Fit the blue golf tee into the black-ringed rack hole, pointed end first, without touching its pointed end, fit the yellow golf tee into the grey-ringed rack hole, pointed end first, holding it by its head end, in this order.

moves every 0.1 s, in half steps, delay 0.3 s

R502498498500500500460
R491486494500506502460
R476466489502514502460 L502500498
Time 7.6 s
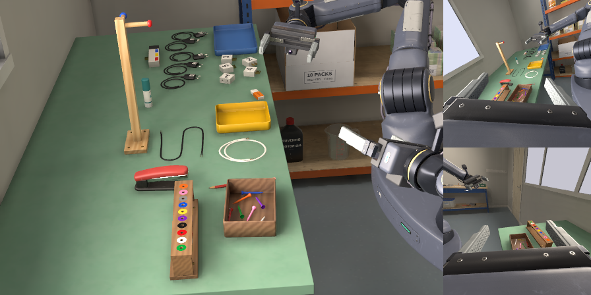C530 R530657628472507404405486526110e623640690 L558647507455507589583541538110e637601494

R457444478503524505500
R441424465505532505460
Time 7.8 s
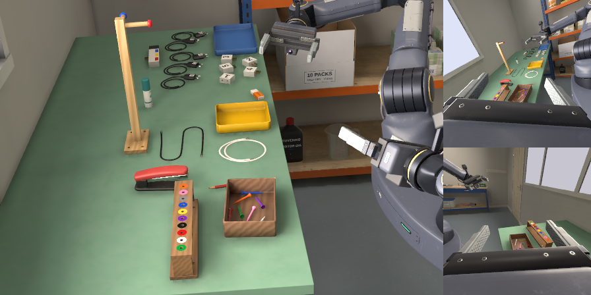C530 R530656628472507404405486527110e623640690 L558648507455507589583541538110e637601494

R433422453504536503460
R427426444502540500466
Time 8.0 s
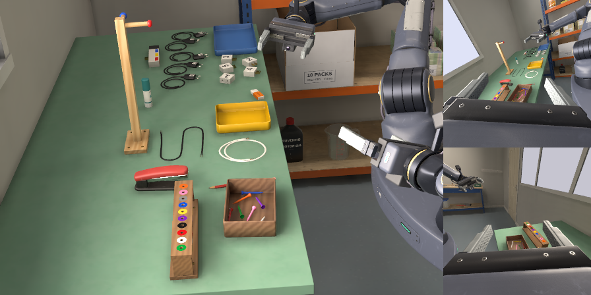C530 R526652627466507406407485533090e624638689 L558648507455507589583541538110e637601494

R426442438500540498500e480452464
R427462434501538492500e468452462
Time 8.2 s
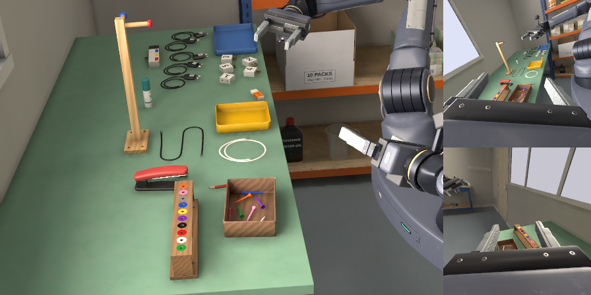C530 R520644623455509411412482543062e624633685 L558648507455507589583541538110e637601494

R431486432500538488500e459448456
R435510433499536484500e453446449
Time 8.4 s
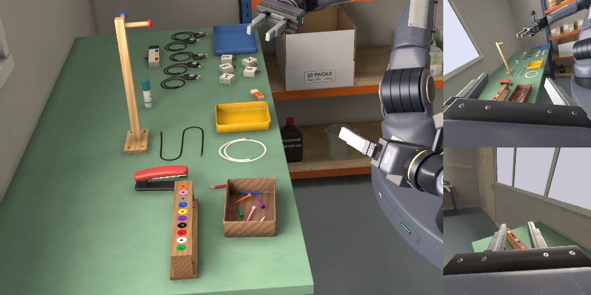C530 R512637616443510419419482555035e623627681 L558648507455507589583541538110e637601494

R442534439500534480500e449448444
R451550444500532476500e448452438
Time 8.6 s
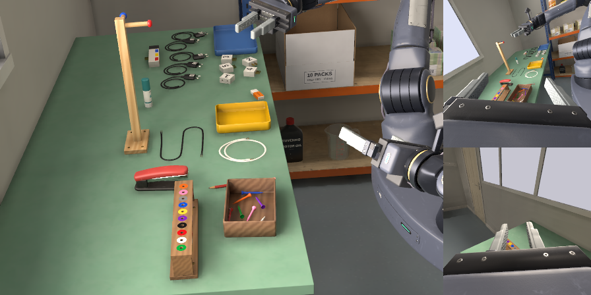C530 R502633608430513429428486568035e617618674 L558648507455507589583541538110e637602494

R462564452503530474500
R471574458503528472500
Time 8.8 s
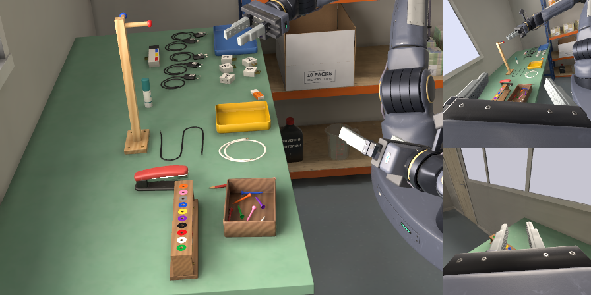C530 R497636602425517436434490575035e614615671 L558648507455507589583541538110e637601494

R481570470502522476500
R493548482501514484500
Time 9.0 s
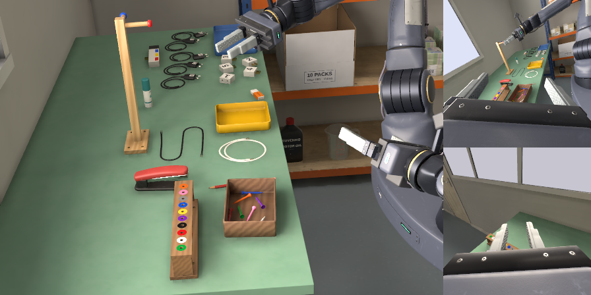C530 R492641597420525445442495582035e609610664 L558648507455507589583541538110e637602494

R499528492501508492500e489488474 L502498502
R501522496501506492500e492490476
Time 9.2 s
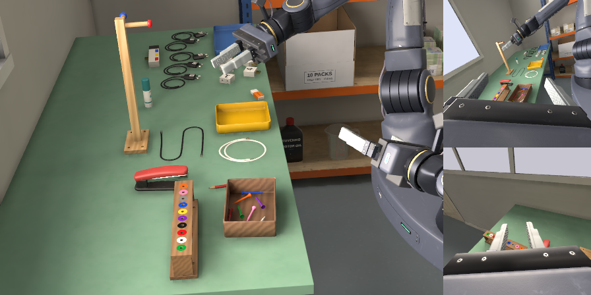C530 R489649592418533453450499587035e604605656 L558648507455507589583541538110e637602494

R499524496501506492500e489494482
R499524494501506492500
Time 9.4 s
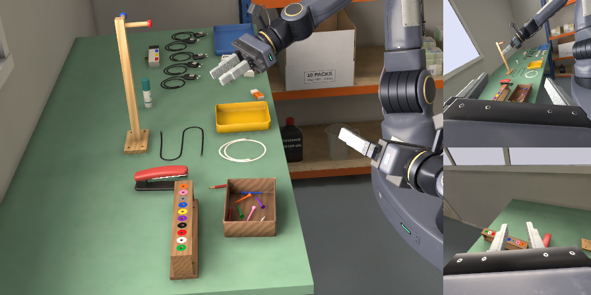C530 R489654591418537457454501589035e601603651 L558648507455507589583541538110e637602494

R501524492501506492500
R503526492502506490500
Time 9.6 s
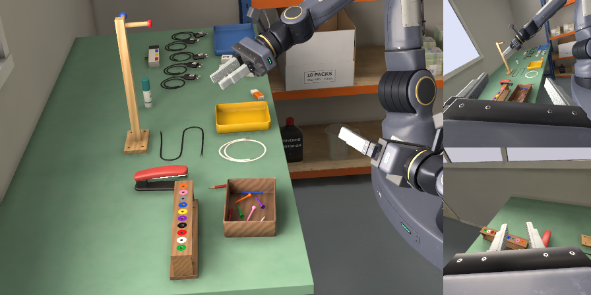C530 R488656590418540459456502590035e600602649 L558647507455507589583541538110e637601494

R506548491503510482500
R510576488505516472500
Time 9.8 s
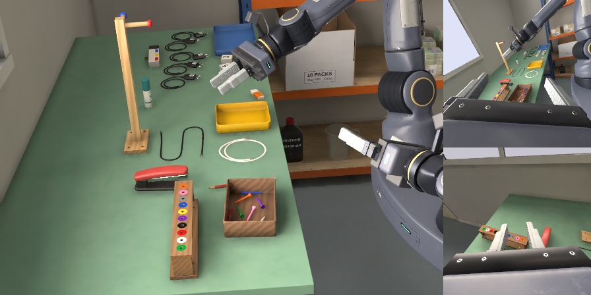C530 R488659590418542461458503591035e599602647 L558648507455507589583541538110e637602494

R517594485506520469500
R525596488506520469500
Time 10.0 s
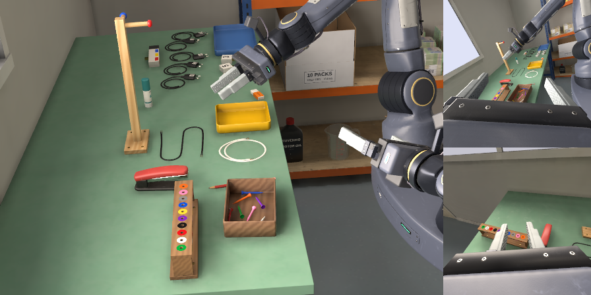C530 R488662589419546463461504592035e597602647 L558648507455507589583541538110e637602494

R536596490508520467500
R542590495508518465500
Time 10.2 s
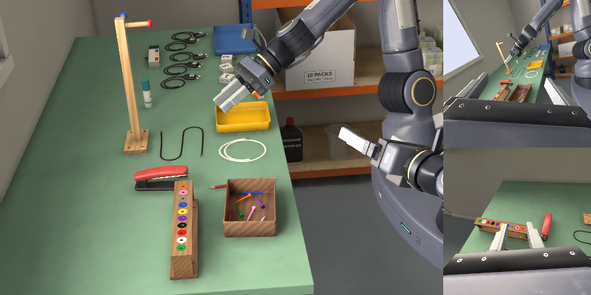C530 R489671587422555469467506594035e593601645 L558648507455507589583541538110e637602494

R552590495508516465500
R557586498508516465500
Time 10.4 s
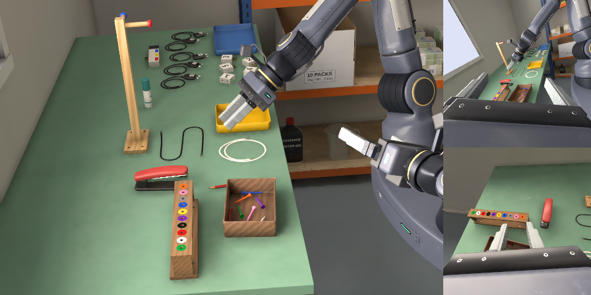C530 R493684586429567478477507597035e585602640 L558648507455507589583541538110e637602494

R561578499510514465500
R565572502510512465500
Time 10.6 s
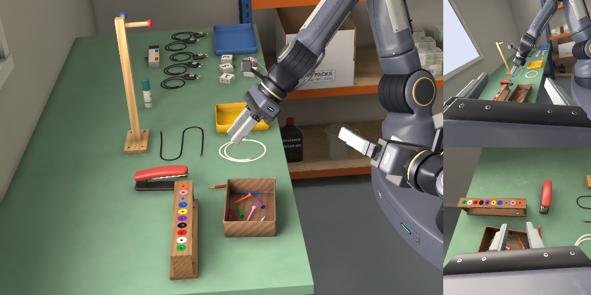C530 R497692585435574483483507598035e583602638 L558648507455507589583541538110e637602494

R561558501510510469500
R550542503509508475500
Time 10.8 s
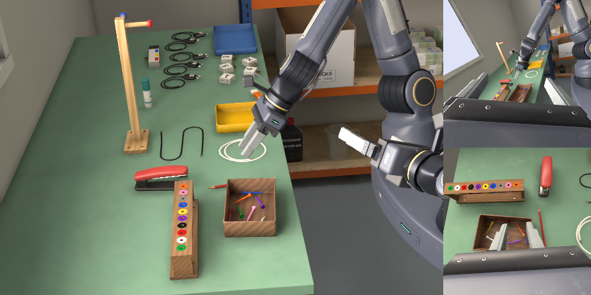C530 R504703585447584491490504599035e577603634 L558648507455507589583541538110e637602494

R532524502504504487500
hold
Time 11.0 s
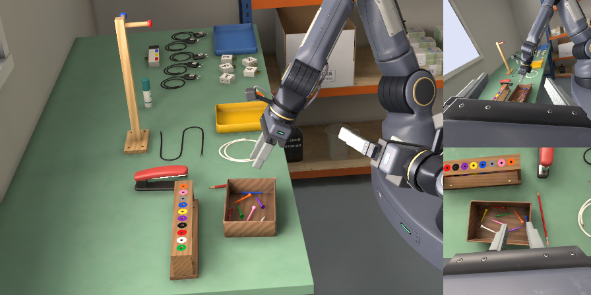C530 R510708585455589495494502600035e575603633 L558648507455507589583541538110e637602494

hold
hold
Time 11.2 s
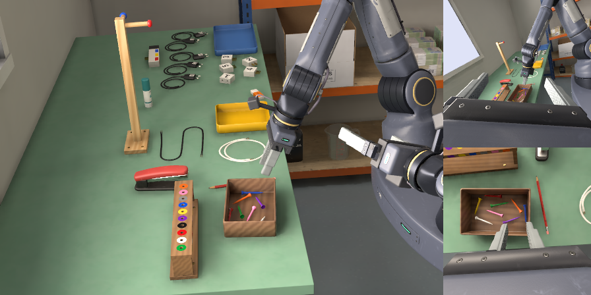C530 R514712585462592499496500600035e572604631 L558648507455507589583541538110e637602494

hold
hold
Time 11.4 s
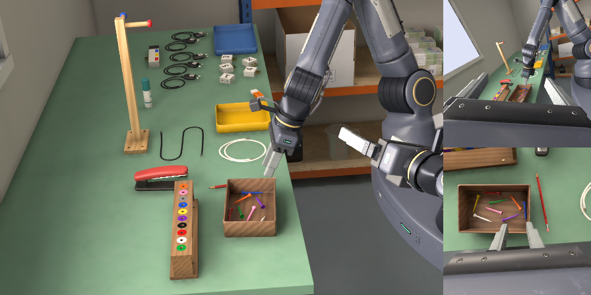C530 R515713585462593499496500600035e572604630 L558648507455507589583541538110e637602494

R504498503
hold
R502498502
hold
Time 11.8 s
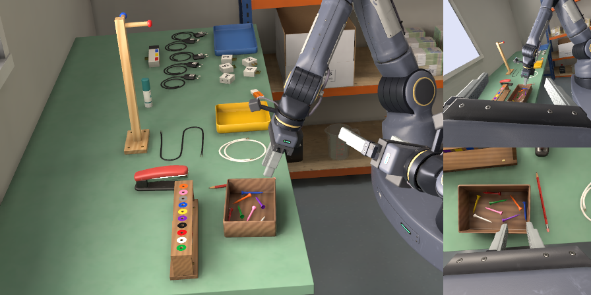C530 R515713585462593499496500600035e572604630 L558648507455507589583541538110e637602494

hold
R487504514500504500500
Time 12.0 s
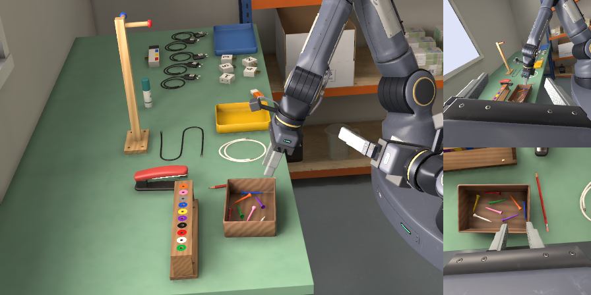C530 R515713585462593499496500600035e572604631 L558648507455507589583541538110e637602494

R468510529500508502500
R447520543499510506500
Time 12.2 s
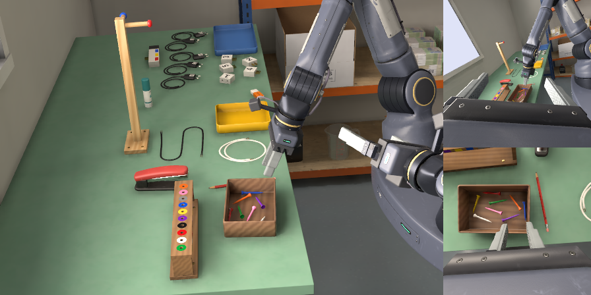C530 R515713585462593499496500600035e572604631 L558648507455507589583541538110e637602494

R438526552501512508500
R454536540501508506500
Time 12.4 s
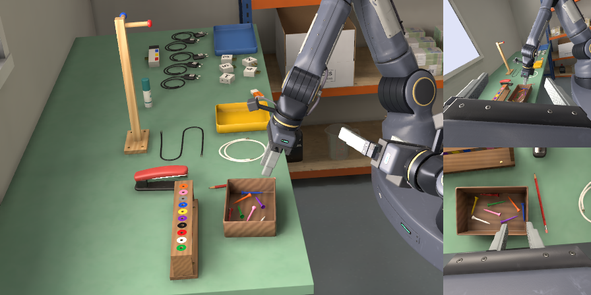C530 R513713587462593500498500600035e571604631 L558648507455507589583541538110e637602494

R475540524499504504500
R492542509
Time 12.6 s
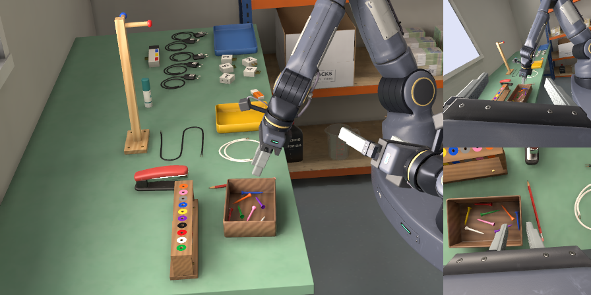C530 R506716592460592501502500600035e569605630 L558648507455507589583541538110e637602494

R499538504
R502530500
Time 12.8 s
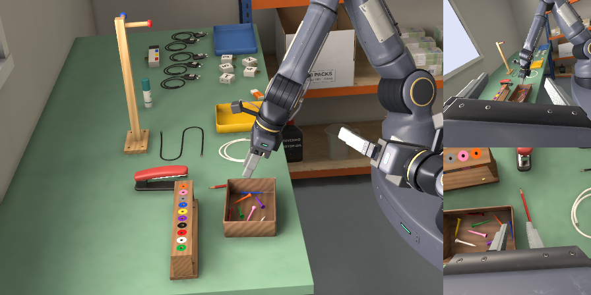C530 R501721596458591502505500600035e564608628 L558648507455507589583541538110e637602494

R502520500
R502510500
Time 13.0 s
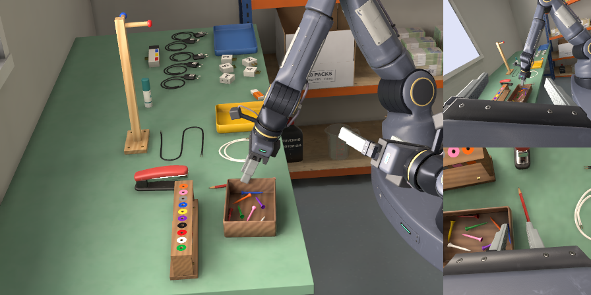C530 R501725596458591502505500600035e562608627 L558648507455507589583541538110e637602494

hold
hold
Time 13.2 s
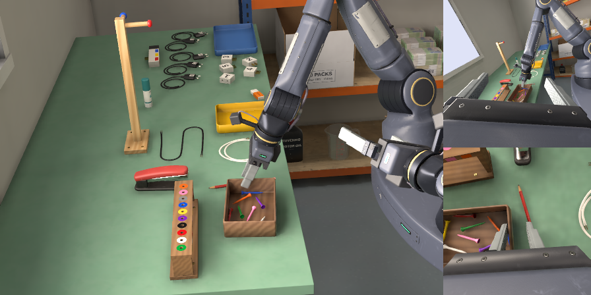C530 R501728596458591502505500600035e560610625 L558648507455507589583541538110e637602494

hold
R502500502
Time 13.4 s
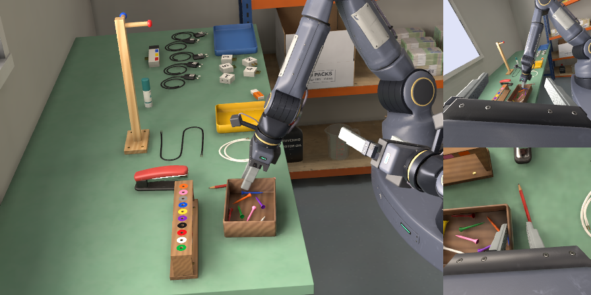C530 R501729596458591502505500600035e559610624 L558648507455507589583541538110e637602494

R502504502
R501508504
R502506502
R502504502
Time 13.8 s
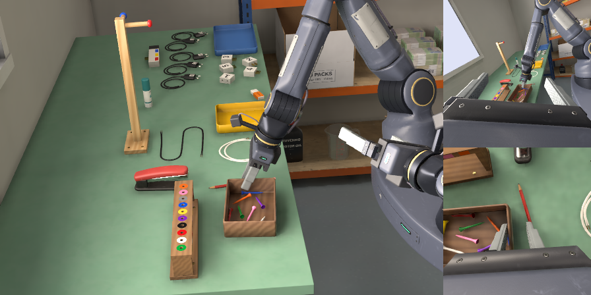C530 R501729596458591502505500600035e559610623 L558648507455507589583541538110e637602494

R502504500
R502504500
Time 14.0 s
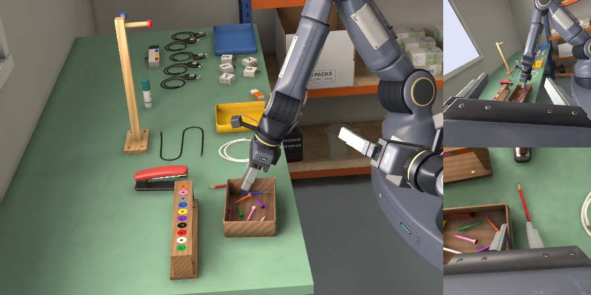C530 R501730597458591502505500600035e558610623 L558648507455507589583541538110e637602494

R502498500
hold
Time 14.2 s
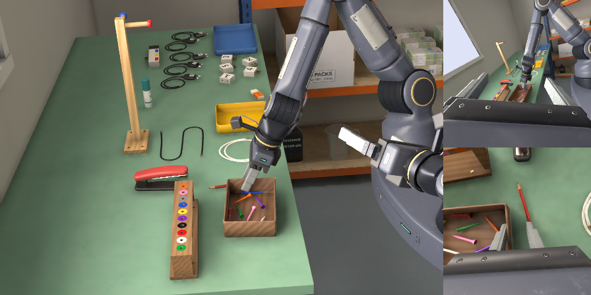C530 R501730597458591502505500600035e558611623 L558648507455507589583541538110e637602494

hold
hold
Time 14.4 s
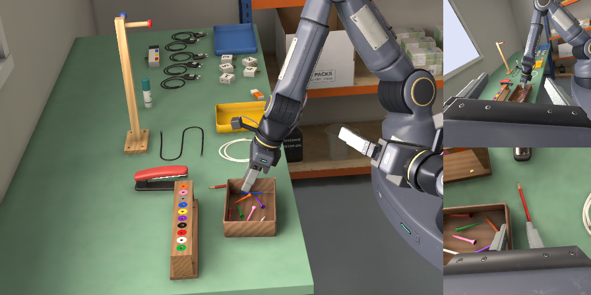C530 R501730596458591502505500600035e558611622 L558648507455507589583541538110e637602494

hold
hold
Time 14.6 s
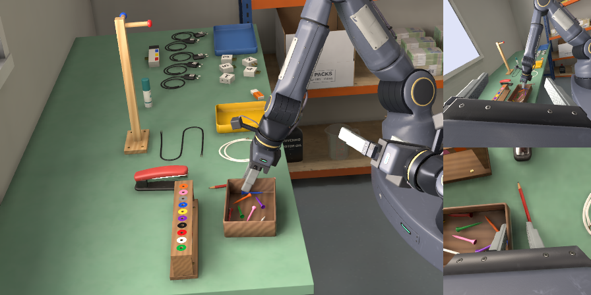C530 R501730596458591502505500600035e558611622 L558648507455507589583541538110e637602494

hold
R502500502
hold
R502502498
R501502494
R501502492
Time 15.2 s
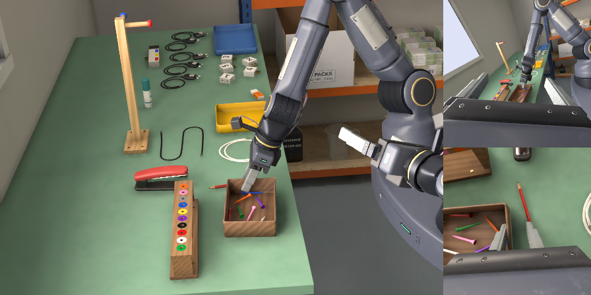C530 R501730597458591502505500600035e558611622 L558648507455507589583541538110e637602494

R501500492
R501500492
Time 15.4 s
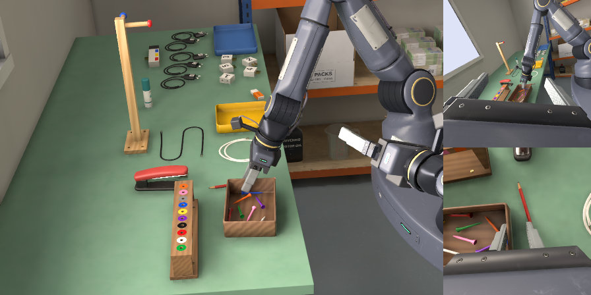C530 R501730596458591502505500600035e558611622 L558648507455507589583541538110e637602494

R501500492
R504500491
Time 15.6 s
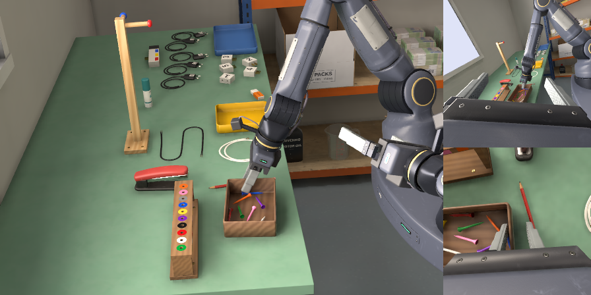C530 R501730595458591502505500600035e557611622 L558648507455507589583541538110e637602494

R504500491
hold
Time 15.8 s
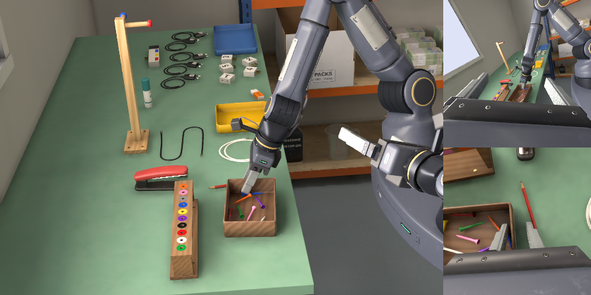C530 R501730594458591502505500600035e557611621 L558648507455507589583541538110e637602494

hold
hold
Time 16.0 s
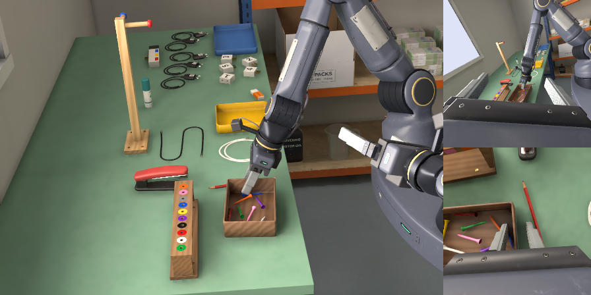C530 R502730593458591502505500600034e557611621 L558648507455507589583541538110e637602494

R500492502501500496500
R500484502500500488489
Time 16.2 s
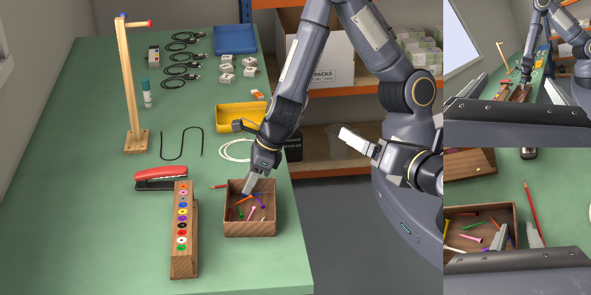C530 R502730593458591502505500600035e557611621 L558648507455507589583541538110e637602494

R500476502500500478500
R502470502500500467500
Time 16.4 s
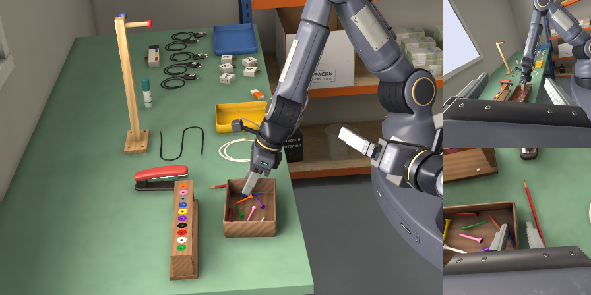C530 R502730593459591502505500600035e557611621 L558648507455507589583541538110e637602494

R502468500499500463500
R503470496497498463500
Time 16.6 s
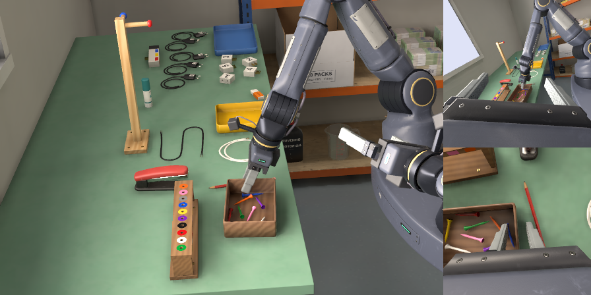C530 R501728593463593502505500600035e557611623 L558648507455507589583541538110e637602494

R497476485498490465500
R491484474500482469500
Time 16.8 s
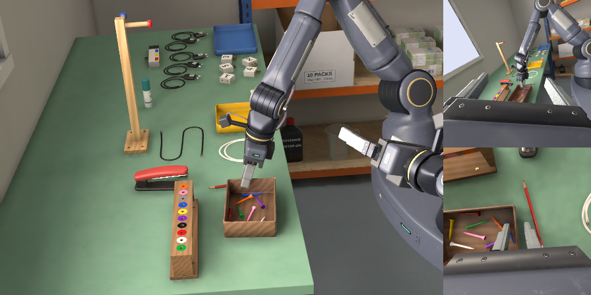C530 R501725593475597502506499600023e556612629 L558648507455507589583541538110e637602494

R489492474500480476500
R491496480501486484500
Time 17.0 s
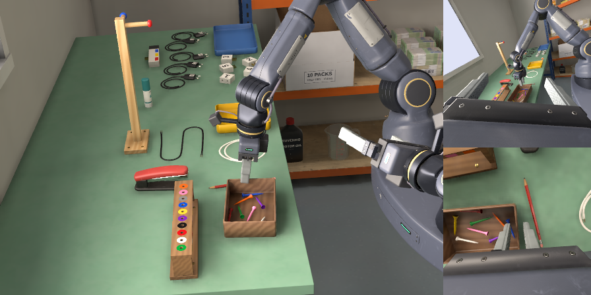C530 R501722593489599501504499600024e555614632 L558648507455507589583541538110e637602494

R496498489499492492500
hold
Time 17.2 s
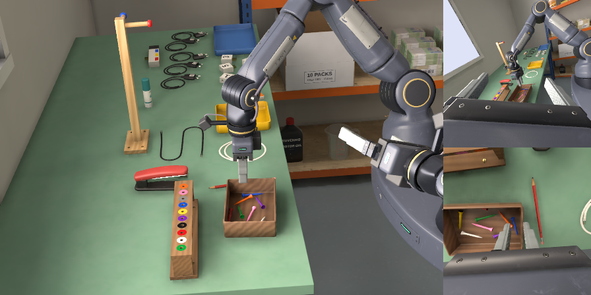C530 R500720589499600501497499600024e550617632 L558648507455507589583541538110e638602494

hold
hold
